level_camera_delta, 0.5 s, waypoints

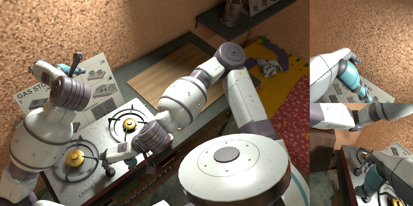R -121 887 342, -6 100 -1, -100 -6 6, 63, tips 21 16 153, 30 101 155, 6 99 154. L -322 601 592, 3 61 79, 99 11 -12, 119, tips 21 13 152, 30 -130 154, 6 -130 154. Camera 1013, 1 81 59, 100 -2 0

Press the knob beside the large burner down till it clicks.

R499502499500500497498t500502500i500498500m500499500 L499500500
